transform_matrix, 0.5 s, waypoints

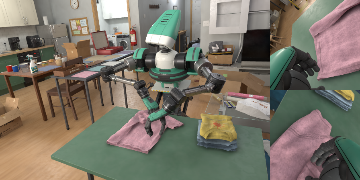R 420 18 34, -4 -12 -99, 26 96 -13, 29, tips 15 25 124, 21 69 125, 4 69 125, -12 70 122, -27 71 109. L 670 144 91, 17 3 -98, -24 97 -2, 29, tips 15 -25 124, 21 -69 125, 4 -69 125, -12 -70 121, -28 -71 109. Base. Camera 1428 480 628, -82 -47 -34, -47 88 -9
right matrix: -0.964 0.263 -0.045 0.420 0.267 0.956 -0.124 0.018 0.010 -0.131 -0.991 0.034; gripper: 0.029; thumb: 0.015 0.025 0.124; index: 0.021 0.069 0.125; middle: 0.004 0.069 0.125; ring: -0.012 0.070 0.122; little: -0.027 0.071 0.109
left matrix: -0.955 -0.244 0.172 0.670 -0.243 0.970 0.026 0.144 -0.173 -0.017 -0.985 0.091; gripper: 0.029; thumb: 0.015 -0.025 0.124; index: 0.021 -0.069 0.125; middle: 0.004 -0.069 0.125; ring: -0.012 -0.070 0.121; little: -0.028 -0.071 0.109
base: 0.000 0.000 0.000

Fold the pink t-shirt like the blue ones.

right matrix: -0.899 0.438 -0.007 0.412 0.438 0.899 0.004 0.186 0.008 0.000 -1.000 0.053
left matrix: -0.952 -0.237 0.193 0.702 -0.231 0.971 0.055 0.110 -0.201 0.008 -0.980 0.057; gripper: 0.030; thumb: 0.015 -0.024 0.124
base: 0.000 0.000 -0.001
